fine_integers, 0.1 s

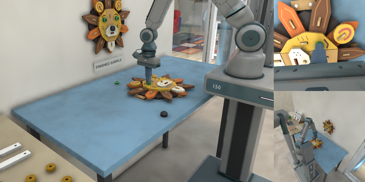R 198 -407 879, -1 0 -100, -2 -100 0, 0. Base. Camera 1110 276 1302, -71 -59 -39, -64 77 -1
19783,-40710,87879,31376,-306,-84,0,0,0,0

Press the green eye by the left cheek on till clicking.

19767,-40712,86935,31388,-306,-98,0,6,-2,-2
